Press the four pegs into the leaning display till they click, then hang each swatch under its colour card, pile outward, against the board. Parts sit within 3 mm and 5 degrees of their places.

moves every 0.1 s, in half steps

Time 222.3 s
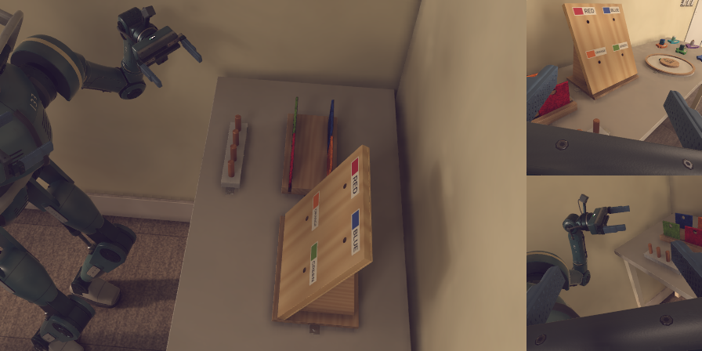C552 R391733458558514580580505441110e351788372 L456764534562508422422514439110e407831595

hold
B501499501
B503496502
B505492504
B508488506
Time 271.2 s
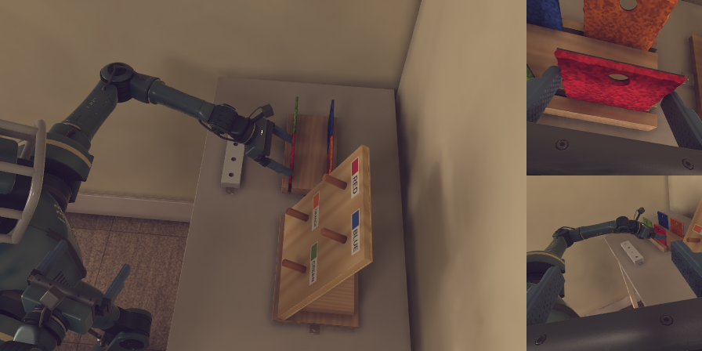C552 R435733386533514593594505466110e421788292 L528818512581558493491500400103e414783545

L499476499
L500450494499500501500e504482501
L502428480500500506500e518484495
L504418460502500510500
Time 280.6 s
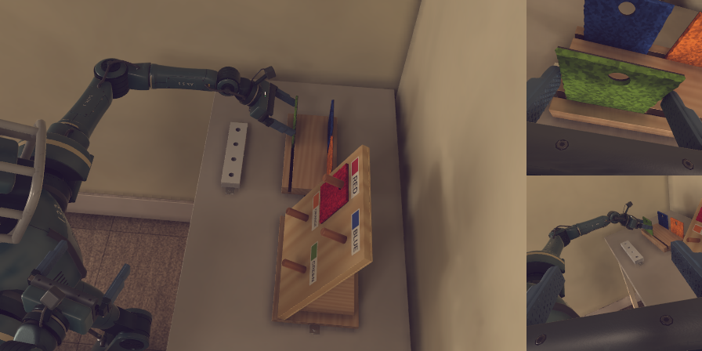C552 R435733387533514593594505466110e421788292 L530815546583556493491500400103e410781546

L492440473501500501500
L485444445500500506500
L478464420500500508500
L473484405499500510500
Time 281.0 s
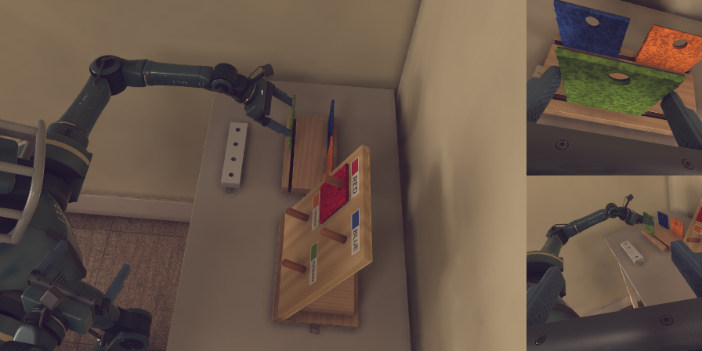C552 R435733386533514593594505466110e421788292 L527806533580559493491500400103e408779547

L470494399500500511500
L472496398500500511500
L473498396500502511500
L473498396499502513500e531500493
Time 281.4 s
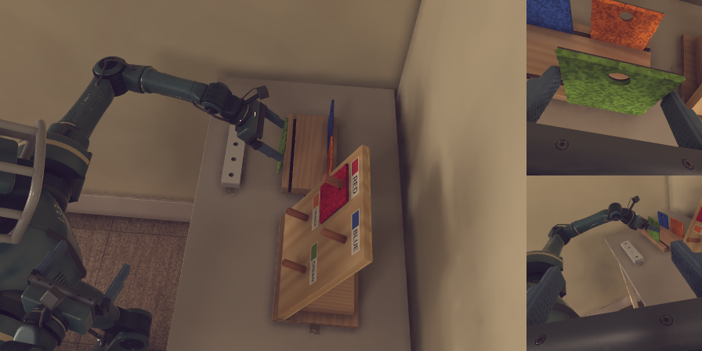C552 R435733386533514593594505466110e421788292 L520805511575566493491500400103e411779546

L474496395499500513500e542500487
L477496395500500511500e553502481
L481498393502500513500
L484496396502500513500
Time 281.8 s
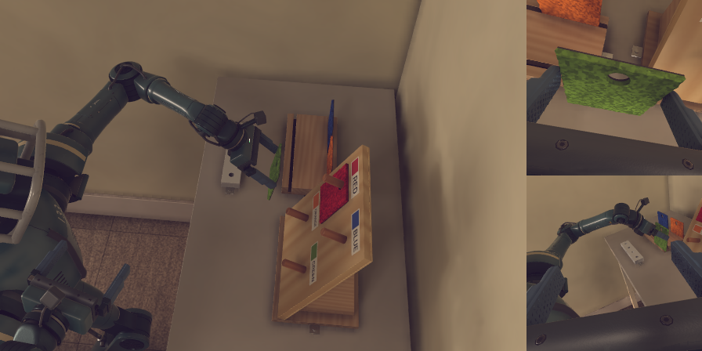C552 R435733386533514593594505466110e421788292 L516804491569572494491500400103e421780542

L486496394500500511500
L486496394500502511500
L487496393499502513500
L487496393499500513500
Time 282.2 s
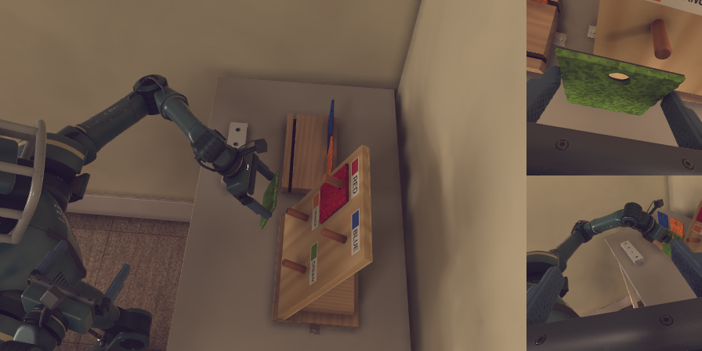C552 R435733386533514593594505466110e421788292 L513803468563578494491500400103e438781532

L488496394502500513500
L491496394502500513500e573488420
L491496394500500511500e564484418
L491496394500500511500
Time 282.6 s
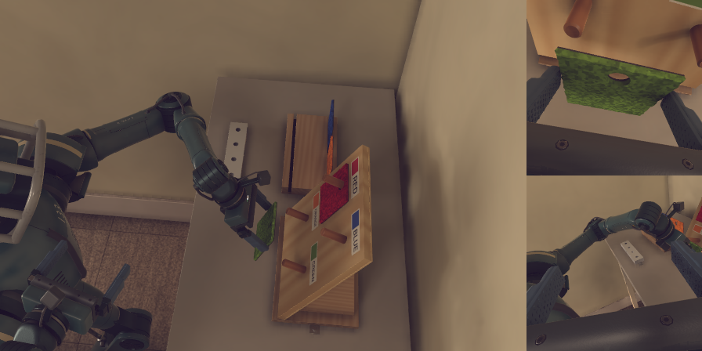C552 R435733386533514593594505466110e421788292 L510802443554584495491501400103e454779515

L493496401500500511500
L495496408499502510500
L496498428499502507500
L496498451500500506500
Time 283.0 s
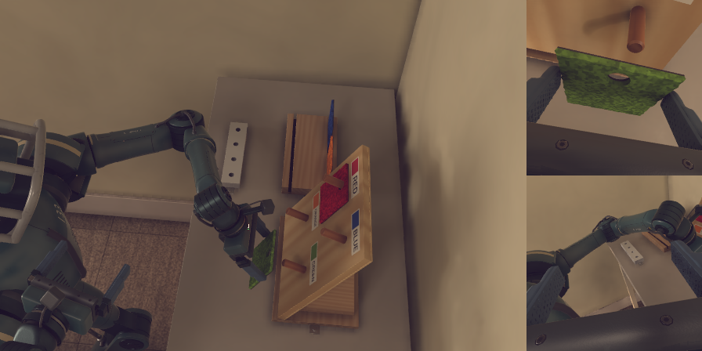C552 R435733386533514593594505466110e421788292 L509802425548587495490500400103e462776498

L498498476
L500498492
hold
L500500500
L503502500
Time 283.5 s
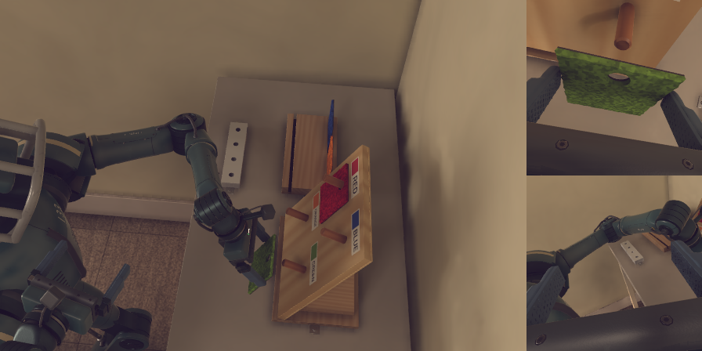C552 R435733386533514593594505466110e421788292 L509801423548588496491500400103e464776494

L516506501499500501500
L528512499499500504500
L531514499
L527514497
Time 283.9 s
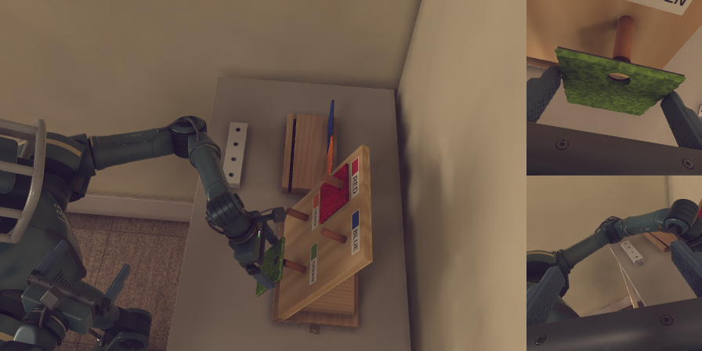C552 R435733386533514593594505466110e421788292 L514804423546589495491499400103e464777493

L527514497
L530516497
L535518497
L541520497
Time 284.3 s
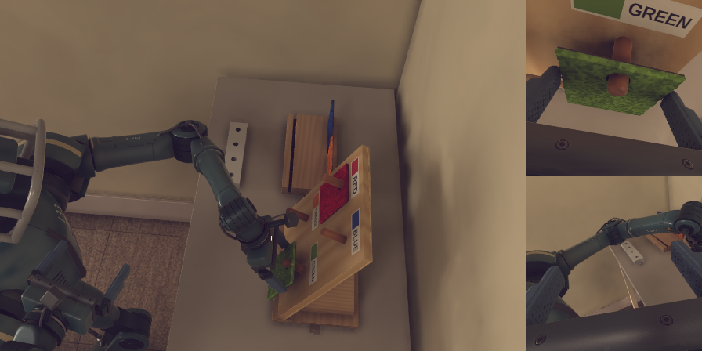C552 R435733386533514593594505466110e421788292 L521808422546589495491499400103e465778491

L538520497
L531518496
L521514498
L514508499
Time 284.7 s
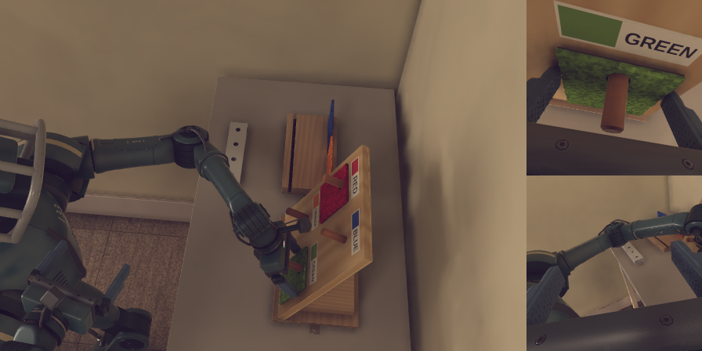C552 R435733386533514593594505466110e421788292 L527811421546589495491499400103e465779488

L507504501
hold
hold
L503502500500502500510
L501500501
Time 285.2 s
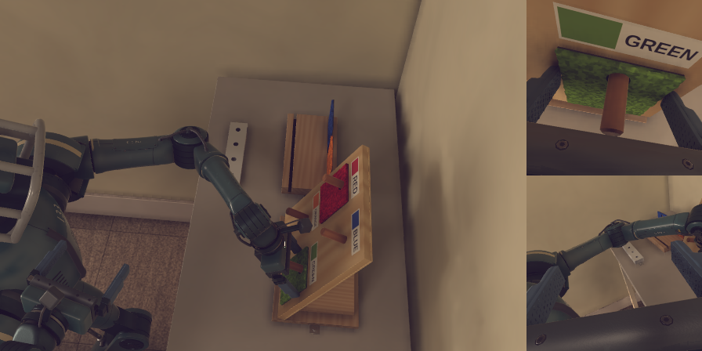C552 R435733386533514593594505466110e421788292 L527811421546589496491500400104e465779487

L501500501
L499500504
L482490505
L459480509
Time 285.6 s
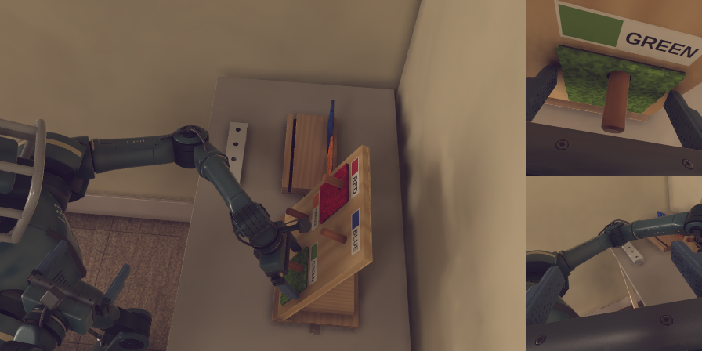C552 R435733386533514593594505466110e421788292 L526811422546589495491500400110e465779488

L443474529500500494500
L437480554500500492500
L444490576500500489500
L454500591498500487500
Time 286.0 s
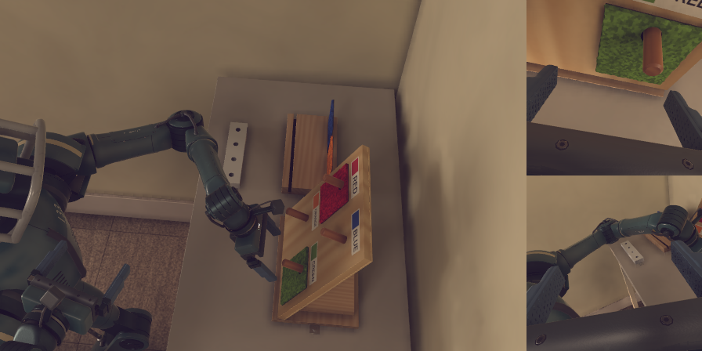C552 R435733386533514593594505466110e421788292 L514806432551586495490500400110e460779503

L460506599499500486500
L465506601499498486500
L479504603499498483500
L496504605499500483500
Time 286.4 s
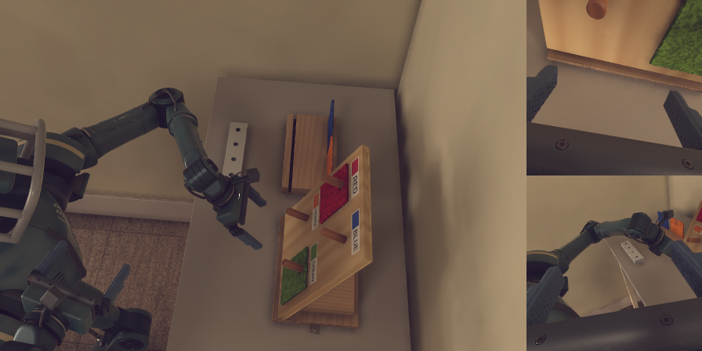C552 R435733386533514593594505466110e421788292 L507807453561579494491500400110e446782524

L514504606499500483500
L531504602499500483500
L545504599499500483500
L554504595499500483500
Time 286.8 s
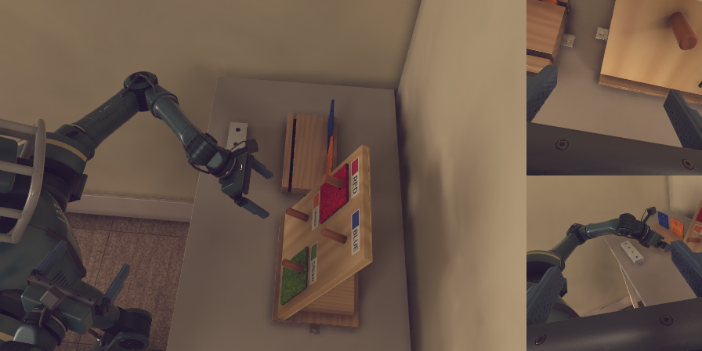C552 R435733386533514593594505466110e421788292 L513808475571570493491500400110e429783538

L560502591501498484500
L565502586499498486500e472496515
L567502583498500485500e485496508
L569502582498500485500e496502502
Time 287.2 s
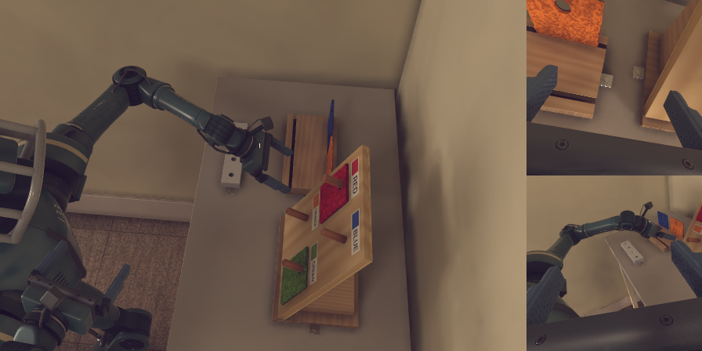C552 R435733386533514593594505466110e421788292 L527809494578562493491500400110e423782541

L570502575499500486500e506504497
L567502567500500489500
L552502550500500492500
L537502534500498492500
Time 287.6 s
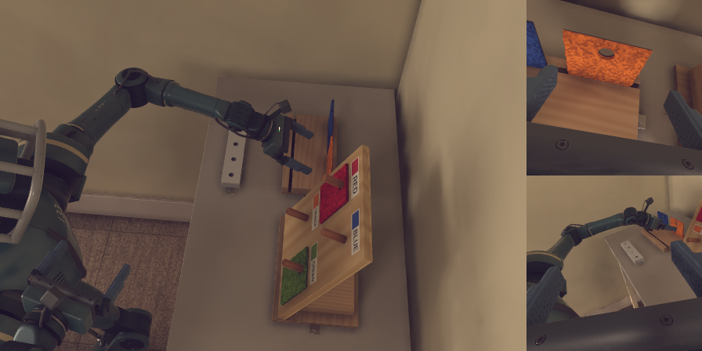C552 R435733386533514593594505466110e421788292 L540809508583555493491500400110e425783540

L519500518
hold
L500500500500500500500
hold
hold
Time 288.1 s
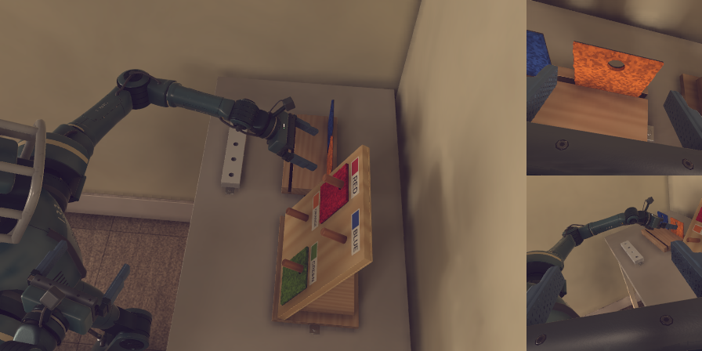C552 R435733386533514593594505466110e421788292 L543809511584553493492500400110e425784540

L514518497
L528534496
L534538496500502503500
L531528496
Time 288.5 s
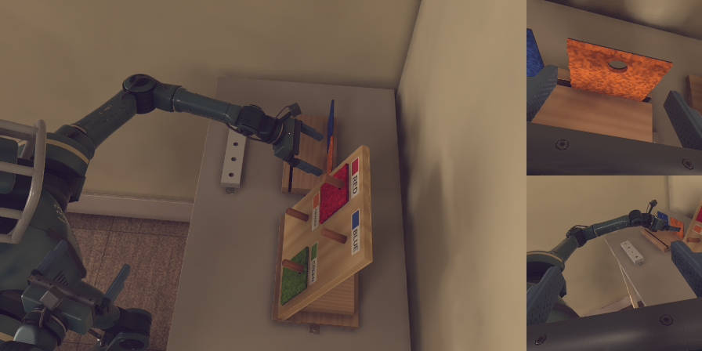C552 R435733386533514593594505466110e421788292 L547815510584554493491500400110e430786537

L528520496
L527514497
L517508499
hold
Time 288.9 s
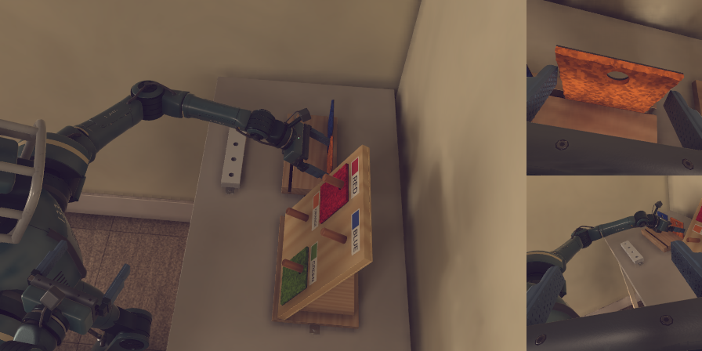C552 R435733386533514593594505466110e421788292 L553818510584554492491500400110e434788534

hold
L499500501500500500490
hold
L500500500
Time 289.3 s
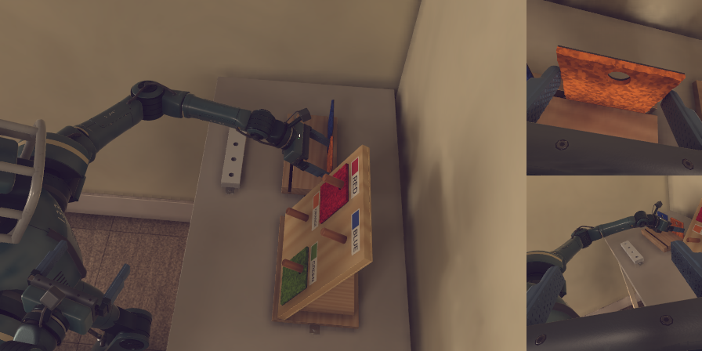C552 R435733386533514593594505466110e421788292 L553818510584554492491500400103e434788534

hold
hold
L500500500500500500496
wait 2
L500476500
L496454496
L478438483499500504500
